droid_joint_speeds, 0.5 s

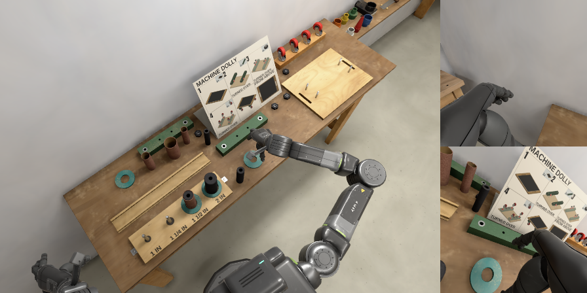R joints 100 74 -84 115 -115 74 -126, 496 -350 120, 2 0 -100, 99 -17 2, 95, tips 15 -8 124, 24 101 126, 6 102 126, -10 41 66, -21 39 60. L joints 77 71 -24 125 -125 108 -87, 446 393 312, 54 -18 -82, -53 -83 -17, 96, tips 15 12 123, 21 -106 124, 4 -106 125, -13 -107 122, -28 -104 102. Torso joints 232. Base. Camera 99 62 1200, 40 -24 -89, -55 -83 -3

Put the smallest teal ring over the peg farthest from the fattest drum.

[-0.37, -0.03, -0.15, 0.00, -0.41, -0.32, 0.27, 0.01, 0.000, 0.000, 0.000, 0.000, 0.000, 0.000, 0.000, 0.000, 0.000, 0.000, 0.000, 0.000, 0.000, 0.000, 0.000, 0.00, 0.00, 0.00, 0.00, 0.00, 0.00, 0.00, 0.00, 0.000, 0.000, 0.000, 0.000, 0.000, 0.000, 0.000, 0.000, 0.000, 0.000, 0.000, 0.000, 0.000, 0.000, 0.000, 0.000, 0.000, 0.000, 0.000]
